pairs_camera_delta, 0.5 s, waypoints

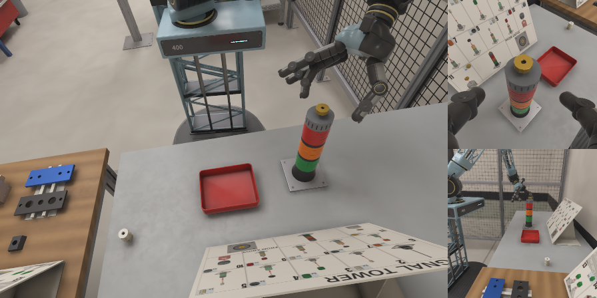R 245 -110 566, -44 87 21, -75 -48 46, 104, tips 0 -64 176, 30 125 157, 0 63 178, -30 124 157. Camera 664, -10 -59 -80

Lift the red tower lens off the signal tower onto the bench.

position x=-25 y=+47 z=+8 rotation rx=+0.0 ry=+0.0 rz=-0.1 grip=-32 thumb thumb_x=+0 thumb_y=+12 thumb_z=+0 index index_x=+0 index_y=+0 index_z=+0 middle middle_x=+0 middle_y=-22 middle_z=+0 ring ring_x=+0 ring_y=+0 ring_z=+0
